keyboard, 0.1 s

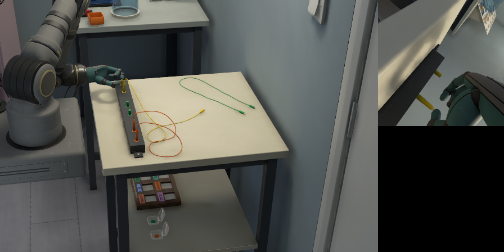R -182 901 1718, 94 16 -29, 31 -8 95, 10, tips 14 24 91, 15 55 91, 6 36 62. Base. Camera 965, 1 52 85, 100 -3 0

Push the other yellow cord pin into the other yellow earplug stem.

> d3 r13 s1 i2 e1 j1
